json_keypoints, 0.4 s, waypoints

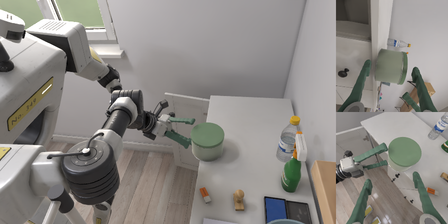R 518 196 928, 41 40 -82, 84 -51 17, 124. L 572 309 853, 97 -26 0, 0 0 100, 124. Camera 729 -461 1644, -24 73 -64, 97 23 -11
{"right": {"points": [469.3, 147.1, 1026.5, 457.4, 232.1, 916.0, 579.0, 158.9, 940.4]}, "left": {"points": [456.6, 340.4, 852.3, 572.3, 309.2, 924.5, 572.5, 308.9, 780.5]}}

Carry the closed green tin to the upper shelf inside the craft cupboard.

{"right": {"points": [440.2, 151.2, 983.6, 448.1, 259.3, 895.0, 547.2, 154.9, 893.6]}, "left": {"points": [480.1, 325.0, 851.9, 597.2, 300.2, 924.3, 597.7, 299.9, 780.3]}}
